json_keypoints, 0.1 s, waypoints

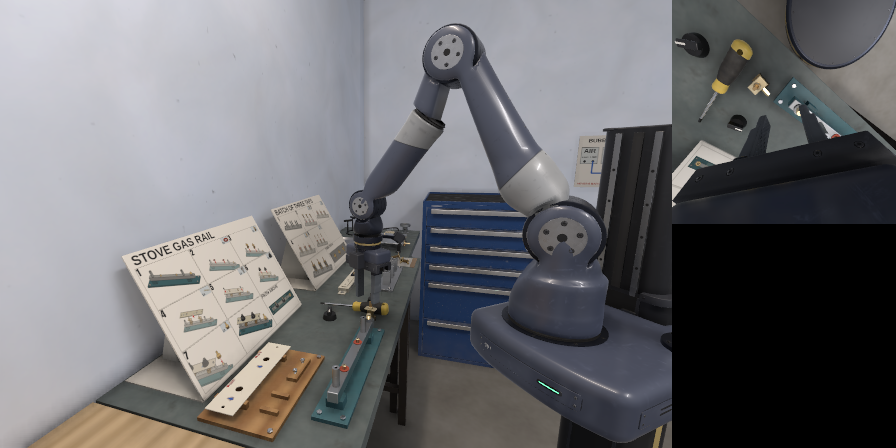R 280 -309 100, 1 0 -100, -27 96 0, 44. Base. Camera 631 389 438, -36 -91 -20, -93 37 -2
{"arm": {"points": [279.6, -308.8, 219.8, 289.1, -339.7, 99.8, 271.7, -277.7, 99.8]}, "base": [0.0, 0.0, 0.000]}

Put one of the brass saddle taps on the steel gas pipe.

{"arm": {"points": [266.2, -327.7, 212.2, 280.9, -357.0, 92.4, 252.2, -299.3, 92.0]}, "base": [-0.2, -0.2, 0.000]}
